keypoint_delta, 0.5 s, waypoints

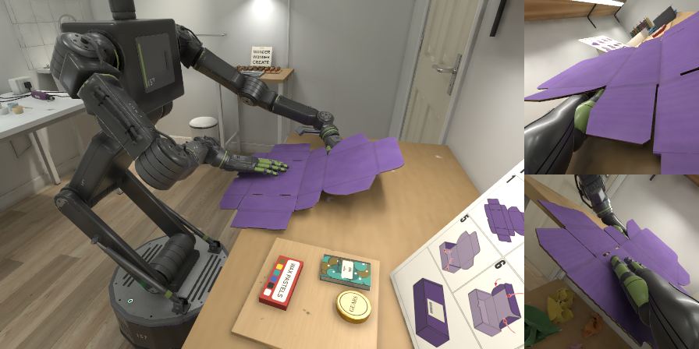R -19 515 868, 41 91 0, 91 -41 1, 35, tips 57 104 74, 26 148 92, 3 159 95, -18 150 92, -40 124 83. L 252 492 888, 12 87 -48, -20 49 85, 30, tips 55 -104 75, 27 -143 97, 4 -153 102, -17 -145 98, -40 -120 88. Base. Camera 1241, -1 48 88, 100 1 0

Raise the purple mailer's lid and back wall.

R505509498502495501471514501t500500500i501494507m501492510r501491511l500497503 L438430498485505522465519523t499499499i500500500m500500501r500500500l500498497 B500500500
